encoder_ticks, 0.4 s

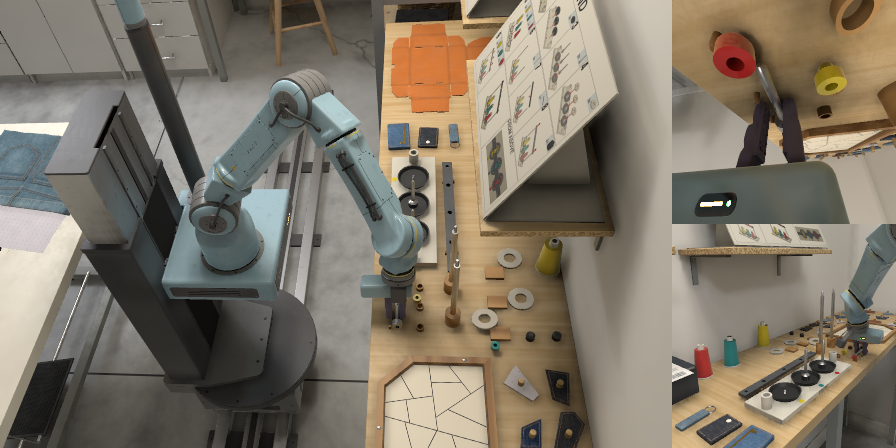R joints -4 34 -39 108 -2 42 43, 499 -255 14, 1 -31 -95, 100 2 0, 16. Torso joints 405. Base. Camera 535 -960 1169, -13 63 -77, 99 8 -10
2000,2434,1600,3274,2028,2521,2535,16,405,0,0,2048

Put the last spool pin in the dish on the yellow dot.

2004,2431,1604,3276,2033,2518,2533,0,405,0,0,2048
